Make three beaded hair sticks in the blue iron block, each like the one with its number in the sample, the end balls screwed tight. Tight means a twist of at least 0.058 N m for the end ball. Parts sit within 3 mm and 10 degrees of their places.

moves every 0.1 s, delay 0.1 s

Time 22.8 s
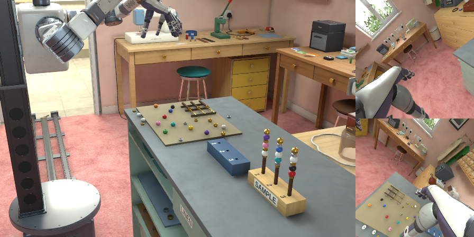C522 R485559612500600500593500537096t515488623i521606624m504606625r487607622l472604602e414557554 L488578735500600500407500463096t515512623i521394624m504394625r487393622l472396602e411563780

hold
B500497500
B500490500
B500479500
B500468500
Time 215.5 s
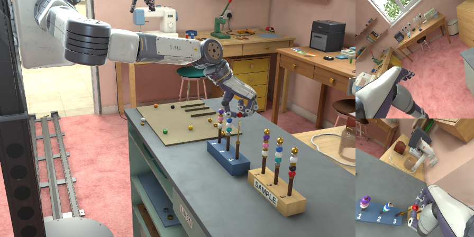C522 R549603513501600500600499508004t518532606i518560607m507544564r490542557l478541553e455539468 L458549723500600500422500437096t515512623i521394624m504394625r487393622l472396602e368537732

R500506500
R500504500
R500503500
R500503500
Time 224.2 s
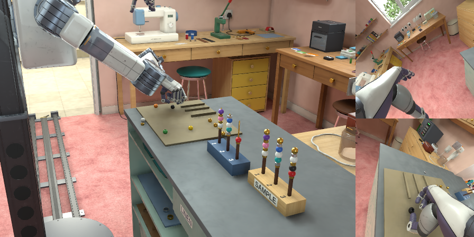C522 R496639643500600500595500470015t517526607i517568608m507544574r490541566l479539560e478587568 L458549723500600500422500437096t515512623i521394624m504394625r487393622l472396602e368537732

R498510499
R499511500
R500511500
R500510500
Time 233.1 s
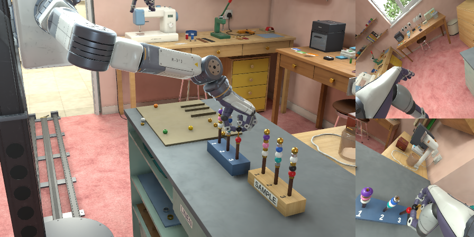C522 R549614514500600500600500509005t519533606i519560608m507545564r490542558l478541552e457542469 L458549723500600500422500437096t515512623i521394624m504394625r487393622l472396602e368537732

R499507500
R500507500
R500506500
R500506501
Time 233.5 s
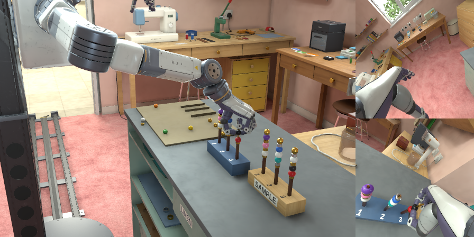C522 R549617513500600500600500509005t519533606i519560608m507545564r490542558l478541552e457542469 L458549723500600500422500437096t515512623i521394624m504394625r487393622l472396602e368537732

R500505500
R500504500t500501500i500498499
Rt499500500i500499500
Rt500498500i500502500
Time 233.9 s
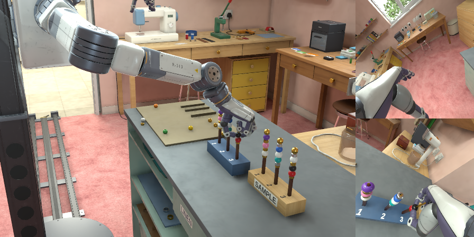C522 R549619513500600500600500509005t519532606i518560608m507545564r490542558l478541552e458543470 L458549723500600500422500437096t515512623i521394624m504394625r487393622l472396602e368537732

Rt500495501i500504500
Rt499492501i499508499m500499502r500500502l500500502
Rt499494501m500499505l500500503
Rt499498499i499504500m500499507r500498506
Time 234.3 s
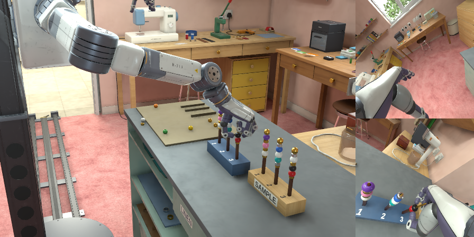C522 R549619514500600500600500509014t519526607i518566608m507544566r490542559l478541553e458543470 L458549723500600500422500437096t515512623i521394624m504394625r487393622l472396602e368537732

Rt499501499m499500506r500499505l500500503
Rm499500505r500499505l501498503
Rr500500502l501498503
Rr500500502l501499503
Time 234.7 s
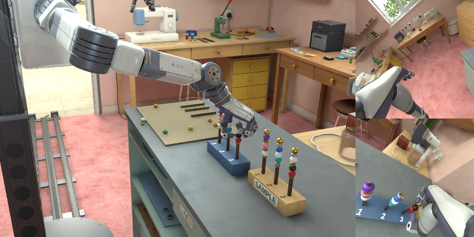C522 R549619514500600500600500509015t517526606i517569608m506544573r490540564l478540557e458543470 L458549723500600500422500437096t515512623i521394624m504394625r487393622l472396602e368537732

hold
Rl500500501
R500499500
R500493500
R500485500
R500469500
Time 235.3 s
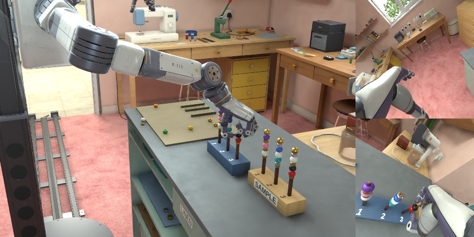C522 R549618513500600500600500509015t517526606i517569608m506544574r490540566l479539560e458543469 L458549723500600500422500437096t515512623i521394624m504394625r487393622l472396602e368537732

R499457501t500502500i500499500
R496450504500497500500t500502499i500497499m500500499r500500499l500500499
R491454510500493500500t500503500i500496500m500500501r500499500l501500500
R484470518500487500500t500501499i500498499m501500500r500500499
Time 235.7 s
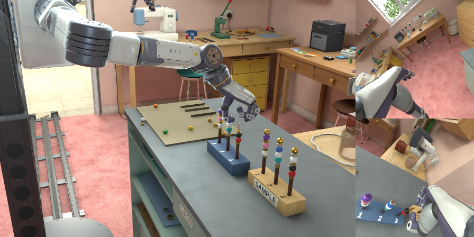C522 R548604514501600500600499509013t517527606i517568608m506543574r490540566l479539559e455539468 L458549723500600500422500437096t515512623i521394624m504394625r487393622l472396602e368537732

R478488525500482501500t500501500i500499500m500500501r500500501l500500501
R475499529500479501500i500498500m500500499r500500499l500500499
R474501531500478500500t500499501i500500501m500500501r500500501l500500501
R473501531500478500500t500501500i500498500m500500499r500500499l500500499
